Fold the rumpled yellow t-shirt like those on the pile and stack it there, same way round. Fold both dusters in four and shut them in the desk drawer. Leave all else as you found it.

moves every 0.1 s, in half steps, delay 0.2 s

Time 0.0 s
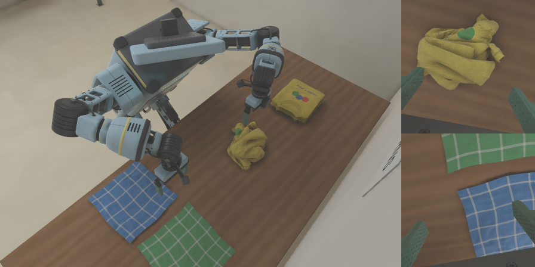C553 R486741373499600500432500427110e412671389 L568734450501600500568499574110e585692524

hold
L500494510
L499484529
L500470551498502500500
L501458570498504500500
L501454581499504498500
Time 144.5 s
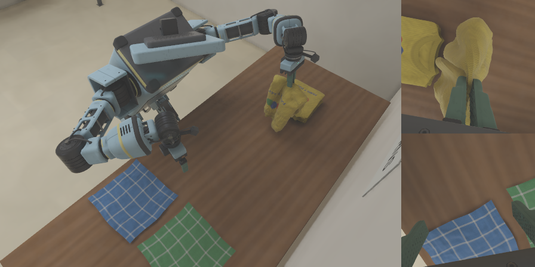C553 R489736395511599508554501416109e410702378 L608714477518597484432500426007e589690556

hold
hold
L500500498500502500500
hold
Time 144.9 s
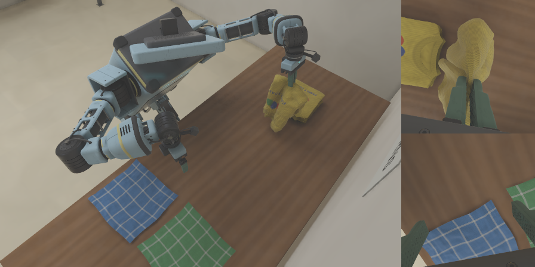C553 R489736395511599508554501416109e410702378 L608714477518597484433500426007e589690556

hold
hold
hold
hold
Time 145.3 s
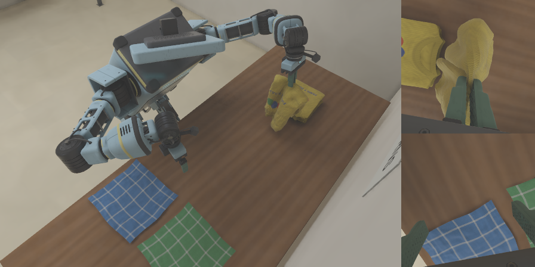C553 R489736395511599508554501416109e410702378 L609714477518597484432500427007e589690556

hold
hold
hold
hold
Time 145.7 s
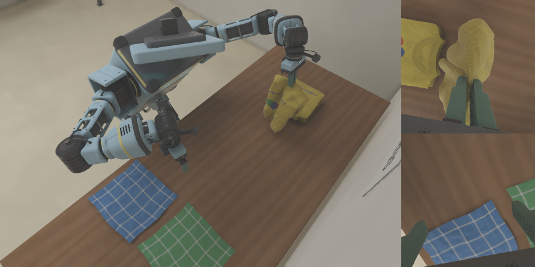C553 R489736395511599508554501416109e410702378 L609714477518597484432500427007e589690556

hold
hold
hold
hold
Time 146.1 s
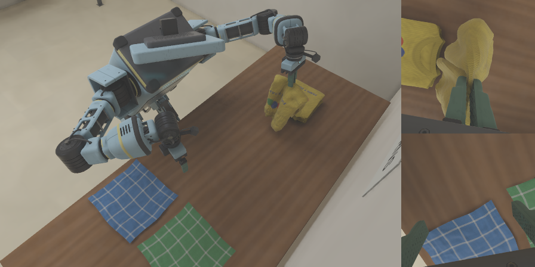C553 R489736395511599508554501416109e410702378 L609714477518597484432500427007e589690556

hold
hold
hold
hold
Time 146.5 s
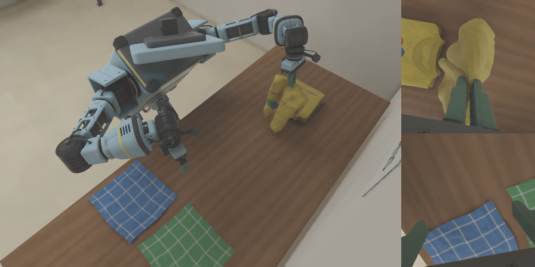C553 R489736395511599508554501416109e410702378 L609714477518597484432500427007e589690556

hold
hold
L500500502
L505508505498500501500
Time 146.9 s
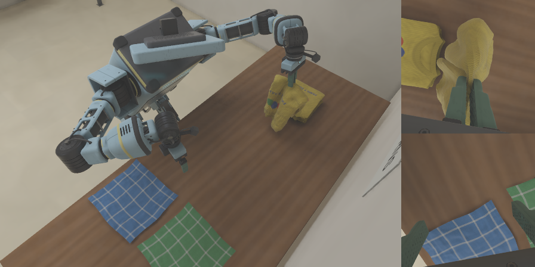C553 R489736395511599508554501416109e410702378 L609714477518597484432500427007e589690556

L510518511495500503500
L517528516495500505500e502514527
L524534520495500505500
L527532523495500505500
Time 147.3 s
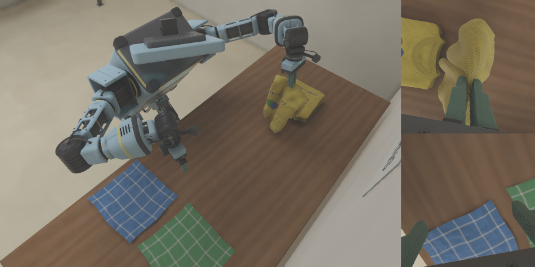C553 R489736395511599509554501416109e410702378 L611718479515597482432497427007e590692560

L528528527492500506500
L531518532492500508500
L532508537492500508500
L534504537492500506500
